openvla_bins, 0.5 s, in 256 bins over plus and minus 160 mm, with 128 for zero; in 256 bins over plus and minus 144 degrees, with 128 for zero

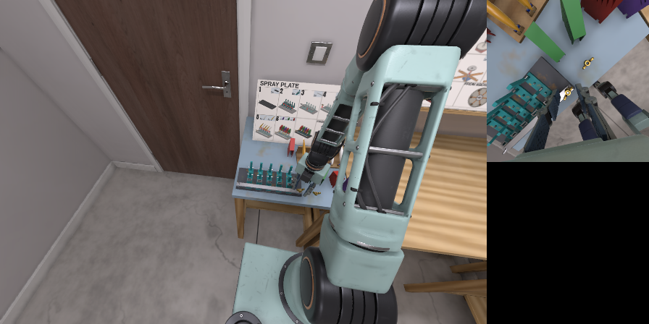R 242 112 769, 0 59 81, 78 50 -37, 39. Base. Camera 741, 0 -59 -81

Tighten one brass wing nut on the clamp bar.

128 128 128 128 94 82 73 128 128 128
